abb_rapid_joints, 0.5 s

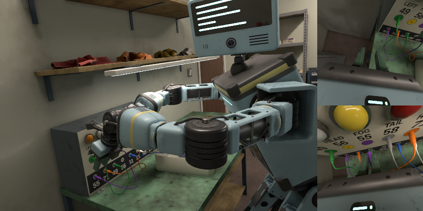R joints 118 0 -98 63 61 -87 96, 660 -20 169, 50 -28 -82, -50 -87 -1, 11. L joints 116 45 -87 87 83 -60 14, 664 224 209, 49 -28 -83, -50 -86 0, 30. Torso joints 422. Base. Camera 372 959 560, 8 -98 -20, -99 -6 -10
T_ROB_R: MoveAbsJ [117.7,-0.2,-97.7,63.3,61.1,-86.8,96.0], vmax, fine, tool0;
T_ROB_R: g_MoveTo 10.5;
T_ROB_L: MoveAbsJ [116.2,45.0,-87.4,87.1,83.0,-60.1,13.6], vmax, fine, tool0;
T_ROB_L: g_MoveTo 29.6;
Set_torso [422.3];
Set_base [0.0,0.0,0.0];

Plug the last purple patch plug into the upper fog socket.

T_ROB_R: MoveAbsJ [117.5,-0.3,-97.5,61.2,61.0,-85.9,94.1], vmax, fine, tool0;
T_ROB_R: g_MoveTo 0.0;
Set_base [0.1,-0.1,0.0];
